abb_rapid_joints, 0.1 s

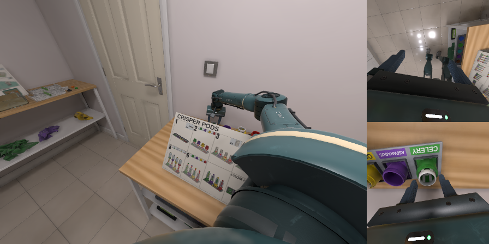R joints 76 69 -94 51 -91 66 -142, 468 -656 86, 11 -17 -98, 81 59 -1, 55. L joints 129 42 -111 89 117 -97 43, 473 236 385, 0 0 -100, 0 -100 0, 110. Torso joints 426. Base. Head -41 36. Camera 96 -58 570, 61 -53 -59, -66 -75 0
T_ROB_R: MoveAbsJ [76.5,68.7,-93.6,51.0,-91.3,65.6,-142.1], vmax, fine, tool0;
T_ROB_R: g_MoveTo 55.0;
T_ROB_L: MoveAbsJ [128.6,42.4,-110.9,88.7,117.5,-97.2,42.8], vmax, fine, tool0;
T_ROB_L: g_MoveTo 110.0;
Set_torso [426.1];
Set_base [0.0,0.0,0.0];
Set_head [-41.0,35.8];

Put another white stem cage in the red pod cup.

T_ROB_R: MoveAbsJ [79.2,70.0,-92.9,52.8,-92.7,68.7,-141.8], vmax, fine, tool0;
Set_base [-0.2,-0.1,0.0];
Set_head [-41.2,35.8];
